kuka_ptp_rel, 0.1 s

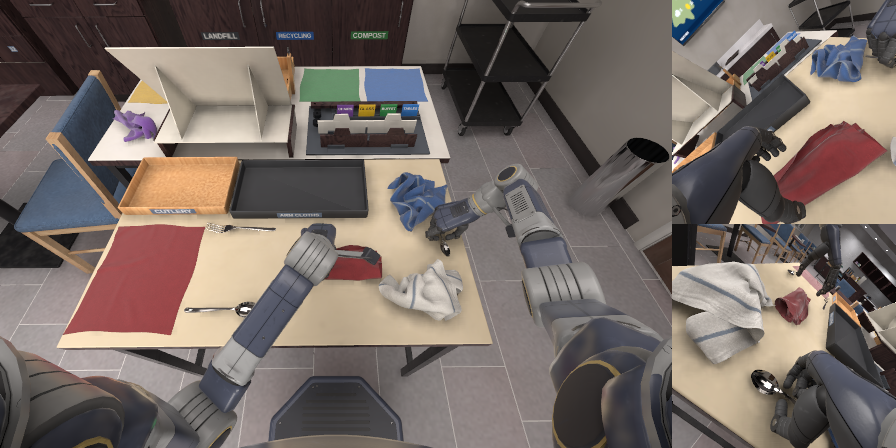R joints 33 51 -40 28 66 -88 -115, 524 -296 2, 0 0 -100, -8 100 0, 7, tips 18 31 107, 18 63 108, 6 43 74, -10 40 66, -21 39 60. L joints -21 6 -16 101 -19 -77 35, 433 21 78, 0 0 -100, -100 3 0, 75, tips 15 -2 125, 21 -91 125, 4 -92 126, -13 -92 121, -28 -92 108. Torso joints 707. Base. Head 0 56. Camera 105 -1 706, 56 0 -83, 0 -100 0

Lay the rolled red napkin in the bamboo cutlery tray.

R: GRIP(6.8)
R: SET_thumb({thumb_x -0.1, thumb_y 1.6, thumb_z -0.7})
R: SET_index({index_x 0.0, index_y -1.9, index_z -0.5})
